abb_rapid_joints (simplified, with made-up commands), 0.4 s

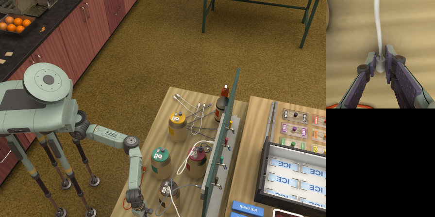R joints 18 87 81 74 105 92 -63, 625 -526 30, 18 -9 -98, -46 -89 0, 16. Torso joints 540. Base. Camera 769 -1282 1822, 0 67 -75, 100 -4 -4
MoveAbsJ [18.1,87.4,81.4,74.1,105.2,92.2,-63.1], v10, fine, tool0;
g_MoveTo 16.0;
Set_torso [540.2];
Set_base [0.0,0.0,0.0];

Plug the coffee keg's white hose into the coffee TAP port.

MoveAbsJ [18.1,87.6,81.3,74.1,105.0,92.4,-63.1], v10, fine, tool0;
g_MoveTo 0.0;
Set_base [0.1,0.0,0.0];
